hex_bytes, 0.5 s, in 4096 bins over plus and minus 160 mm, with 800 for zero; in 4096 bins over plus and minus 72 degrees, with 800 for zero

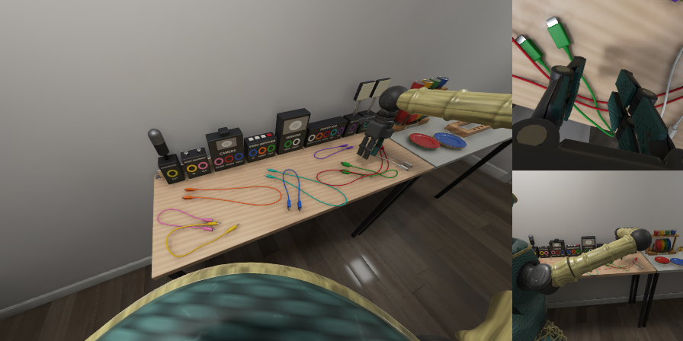R 500 491 595, 3 100 -8, 90 1 43, 40. Base. Head 5 46. Camera 1410, 0 72 70, 100 0 0

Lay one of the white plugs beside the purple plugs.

404D338867EE811738A4B800800800800800
